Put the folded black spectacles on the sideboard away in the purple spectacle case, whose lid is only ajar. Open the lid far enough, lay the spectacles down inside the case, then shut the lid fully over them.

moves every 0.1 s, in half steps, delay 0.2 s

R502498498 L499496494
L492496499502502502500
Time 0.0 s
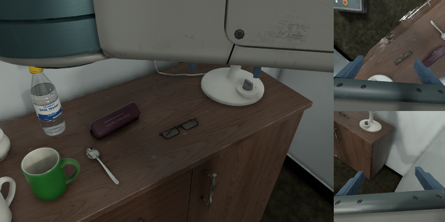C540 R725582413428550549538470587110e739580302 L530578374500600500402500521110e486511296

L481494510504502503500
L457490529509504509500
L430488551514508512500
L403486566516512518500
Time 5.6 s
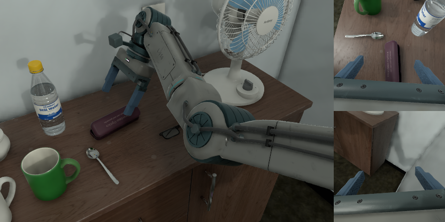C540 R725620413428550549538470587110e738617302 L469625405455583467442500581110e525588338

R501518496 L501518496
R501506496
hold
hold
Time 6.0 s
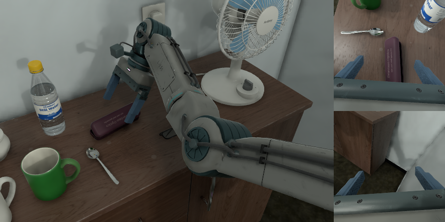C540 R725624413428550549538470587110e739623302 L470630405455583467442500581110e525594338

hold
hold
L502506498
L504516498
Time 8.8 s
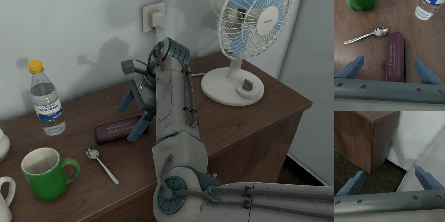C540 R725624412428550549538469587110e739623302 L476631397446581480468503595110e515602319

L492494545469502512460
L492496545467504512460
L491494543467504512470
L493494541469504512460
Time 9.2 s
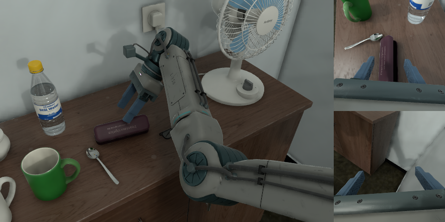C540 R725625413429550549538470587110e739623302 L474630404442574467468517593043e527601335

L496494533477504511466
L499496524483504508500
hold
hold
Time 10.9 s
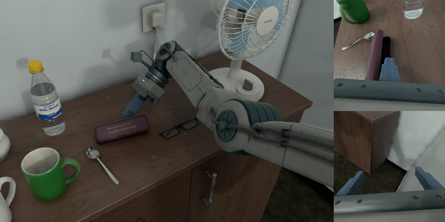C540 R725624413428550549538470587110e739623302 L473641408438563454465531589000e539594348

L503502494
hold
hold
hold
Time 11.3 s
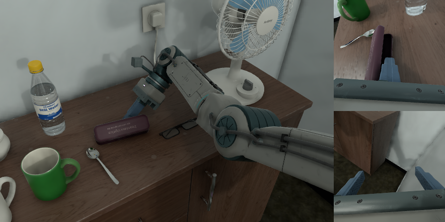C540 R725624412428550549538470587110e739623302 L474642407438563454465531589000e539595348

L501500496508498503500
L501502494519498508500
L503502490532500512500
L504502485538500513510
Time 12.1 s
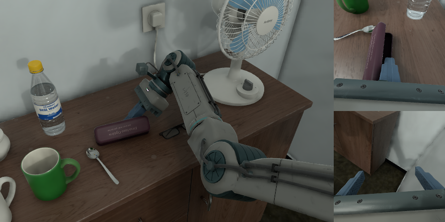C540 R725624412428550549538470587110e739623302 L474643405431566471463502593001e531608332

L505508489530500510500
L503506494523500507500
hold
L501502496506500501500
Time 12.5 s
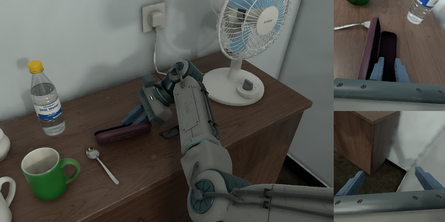C540 R725624412428550549538470587110e739623302 L475644403426565484464482591023e526612322

hold
hold
hold
L500498498
L500490498
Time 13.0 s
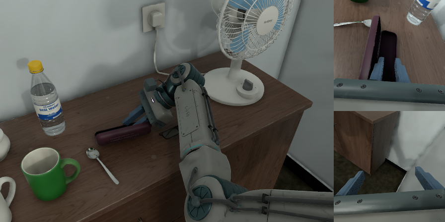C540 R725624412428550549538470587110e739623302 L475644403425565486464479591023e526613320

L502468502
L511446507498502498500
L546444512494510499500
L586460513488518498500
L623482517483524496500
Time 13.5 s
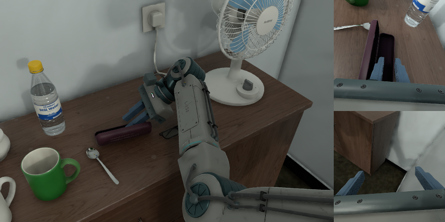C540 R725624413428550549538470587110e739623302 L477638404426566486465480592023e525612322

L639492519481528496500
L646498520479530497500
L641502519479530497500
L623510515483526496500
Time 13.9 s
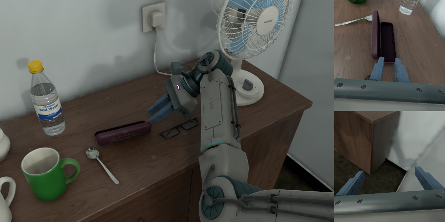C540 R725625413428550549538470587110e739623302 L498636408425566491480490597023e536618324

L596516510488520498500
L559514505492512499500
L529508502
hold
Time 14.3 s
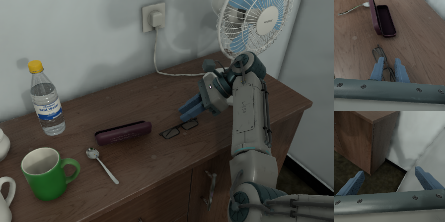C540 R725625412428550549538470587110e739623302 L516638410426567495492499600023e548624325

hold
hold
hold
hold
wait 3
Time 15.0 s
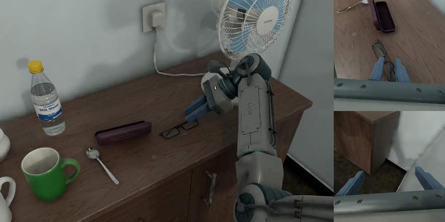C540 R725624412428550549538470587110e739623302 L517639410426567495493500600023e549625326

L492504497
L484512498
L477520497
L477526497
L483524496
L492518497
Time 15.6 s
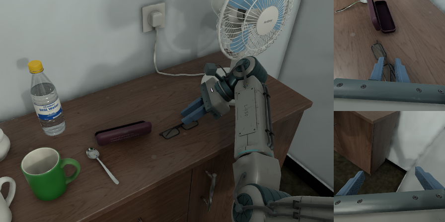C540 R725624412428550549538470587110e739623302 L514642410426567495493500600023e548625325

L498510496
L502502498
hold
L502496498500500500497
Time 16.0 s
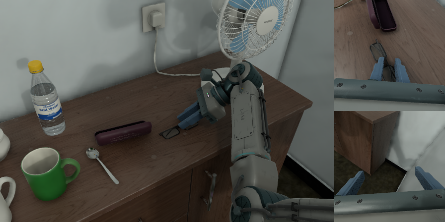C540 R725624412428550549538470587110e739623302 L513645410426567495493500600023e547625324

L500496498
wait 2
L500496498502500500497
L500496498502500500497
L502496498500500500497
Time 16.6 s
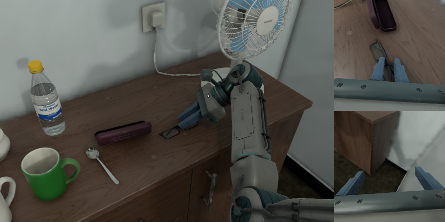C540 R725624412428550549538470587110e739623302 L513645410426567495493500600019e547625324

L502498498500500500497
L502498498500500500497
L500498498500500500497
L500496498500500500497
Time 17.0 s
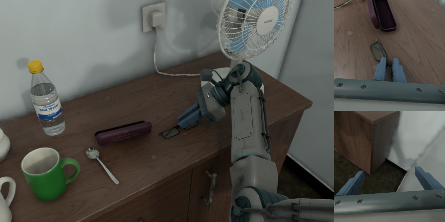C540 R725624412428550549538470587110e739623302 L513645410426567495493500600013e547625324

L500496498500500500497
hold
L502496498500500500497
hold
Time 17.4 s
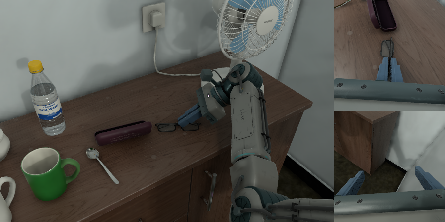C540 R725624412428550549538470587110e739623302 L513645410426567495493500600005e547625324

hold
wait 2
L496478499500500500507
L486458498
L462446499500498500500
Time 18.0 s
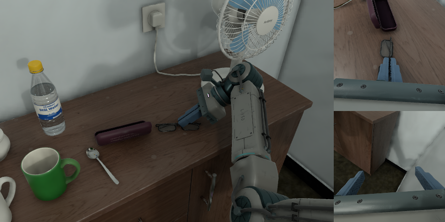C540 R725624412428550549538470587110e739623302 L513645410426567495493500600003e547625324

L437450498
L409466497500496500500
L393480495500492500500
L384490488502486500500
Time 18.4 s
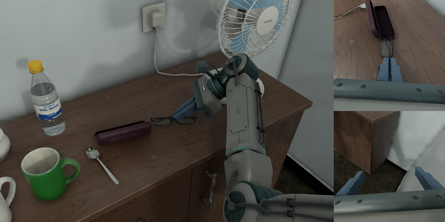C540 R725624412428550549538470587110e739623302 L506637410426567494492500600003e540620325

L384492478502478500500
L385492468502468500500
L392494459500462500500
L417506464500468500500
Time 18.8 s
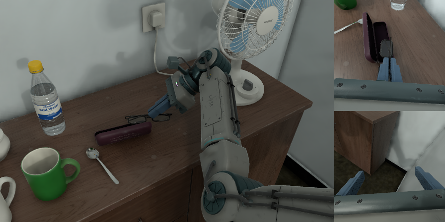C540 R725624412428550549538470587110e739623302 L487636408427567488483500599003e530613326

L448516474500480502500
L478516487500490502500
hold
L500498496
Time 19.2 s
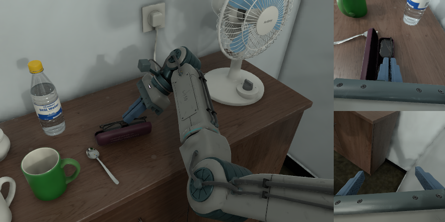C540 R725624412428550549538470587110e739623302 L474638403430567476467500594003e527608327

hold
hold
hold
L502504498
L503512496
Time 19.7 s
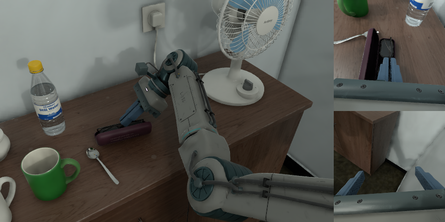C540 R725624412428550549538470587110e739623302 L473639403430567475466500594003e527608327

L503518496
L503518496
L502516498
L502512498
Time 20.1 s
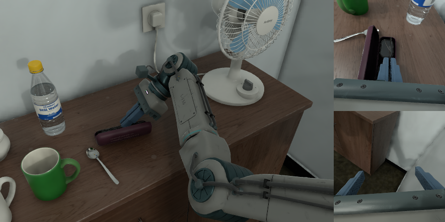C540 R725624412428550549538470587110e739623302 L473642403430567475466500594003e528609327

L502508498
L502504498
hold
L502498498
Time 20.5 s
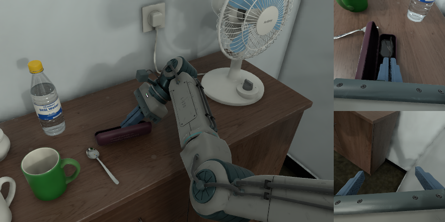C540 R725624412428550549538470587110e739623302 L473644403430567475466500594003e528610327

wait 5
L504496498
hold
hold
hold
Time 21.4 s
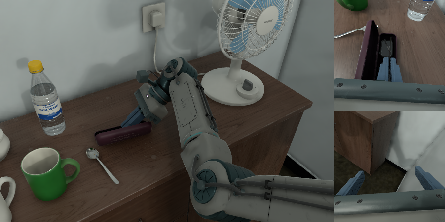C540 R725624412428550549538470587110e739623302 L474644403430567475466500594003e529610327

L502496498500500500510
L500496498500500500506
hold
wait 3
L501492496
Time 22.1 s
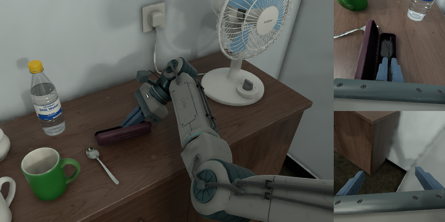C540 R725624412428550549538470587110e739623302 L473644403430567475466500594012e529610327

L503482496
L503466496
L501440496
L501418496
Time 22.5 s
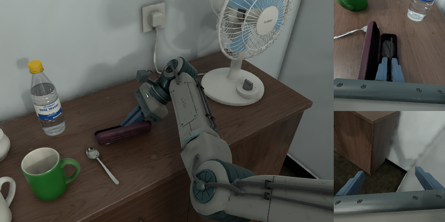C540 R725624412428550549538470587110e739623302 L474643403430567475466500594009e528610327

L501422494498500498500
L503442492494498497524
L505466489489498495500
L505478489487498496540
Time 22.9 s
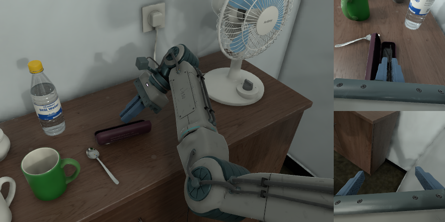C540 R725624412428550549538470587110e739623302 L474632402430567474466501594009e525607327

L504484487487498496540
L504488487487498496540
L505490489490498497540
L503492492494498499540
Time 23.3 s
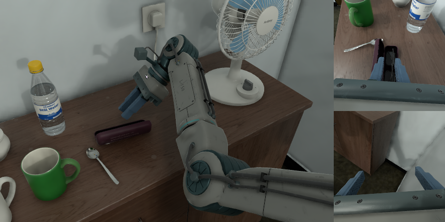C540 R725625413428550549538470587110e739623302 L474629401432567469465508593045e526605329

L503494496496498499523
hold
hold
hold
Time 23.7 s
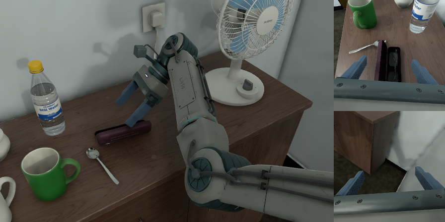C540 R725624412428550549538470587110e739623302 L475628400434566465464512593096e526605330

L502520498500498500500
L502544498500496500494
L503568496
L505572493502498502493
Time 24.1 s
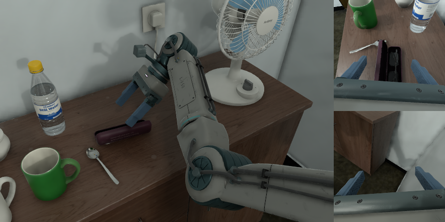C540 R725624412428550549538470587110e739623302 L475630400434566465463513592096e527605331

L505560491
L503542492500500500500
L501518496496500497500
L500504500489500495486
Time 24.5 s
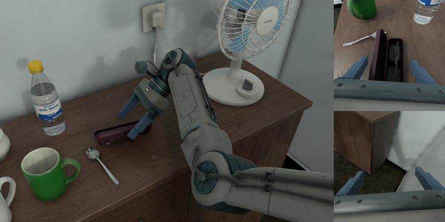C540 R725625413428550549538470587110e739623302 L475641399434566464462512592089e530608330

L499494504485500494500
L499492506481500492495
L499492506483500492500
L500492504485500494500
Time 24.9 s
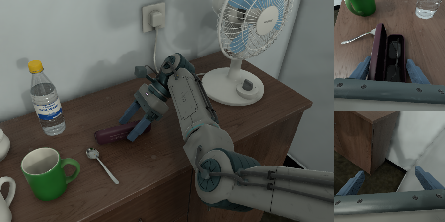C540 R725624412428550549538470587110e739623302 L475643400436566460463519591070e532606334

hold
L502494500
hold
L502496498500500500496
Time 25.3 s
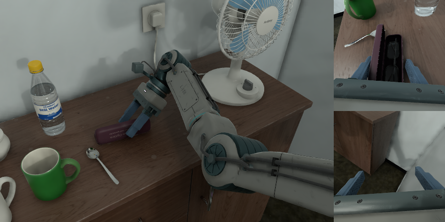C540 R725624413428550549538470587110e739623302 L475642401438564455463528589070e534603338

hold
L500492498
L494476501502500502500
L488458503
L485450506504500501500
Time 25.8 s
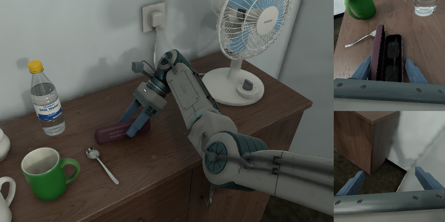C540 R725624412428550549538470587110e739623302 L475642401438564454463528589066e534603339

L485456510
L486474516
L487492524502500502500
L488506530506500503500
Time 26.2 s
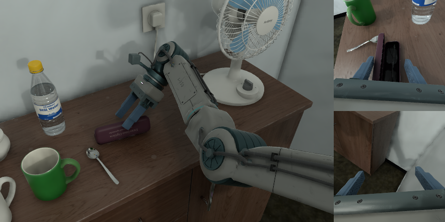C540 R725624412428550549538470587110e739623302 L472635402438565456463526589066e533599341

L488512534511500505500
L488516532515500506500
L489518528517500506500
L492514519513500506500
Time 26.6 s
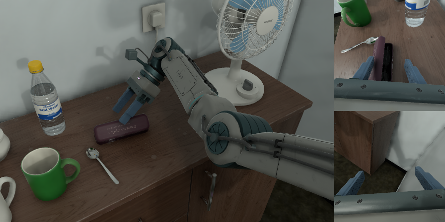C540 R725625413428550549538470587110e739623302 L469637408437565458463522590066e536594347

L497510510508502503500
L500504504506502501500
L502500500504500501500
hold
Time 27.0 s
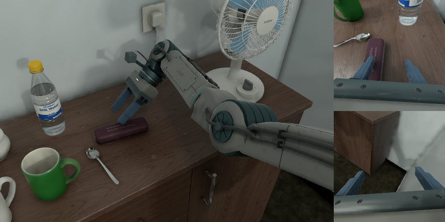C540 R725624412428550549538470587110e739623302 L468640411435566462462515591066e537592348

hold
hold
L502490498
L501478496500500500503
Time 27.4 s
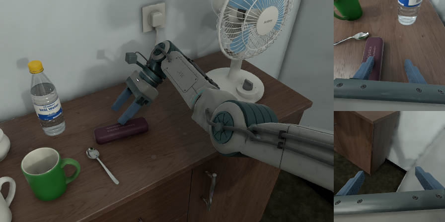C540 R725624412428550549538470587110e739623302 L468640412435566463462514591066e537592348

L501456496
L503434492500500500522
L506408487
L512392480500500500535
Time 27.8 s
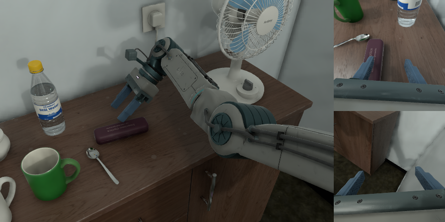C540 R725624413428550549538470587110e739623302 L468635412435566463462514591072e536593347

L515386478
L515394478500500500503
L512414482
L510438487
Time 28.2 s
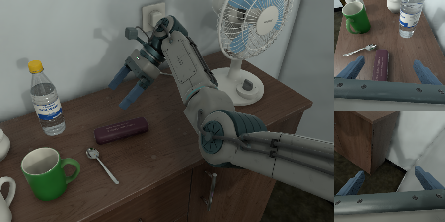C540 R725624412428550549538470587110e739623302 L470617409435566463462514592110e531594343

L507464491
hold
hold
hold
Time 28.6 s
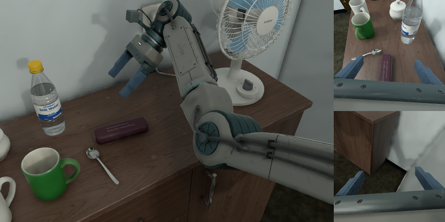C540 R725624412428550549538470587110e739623302 L471610408435566463462514592110e530594342

hold
hold
hold
hold
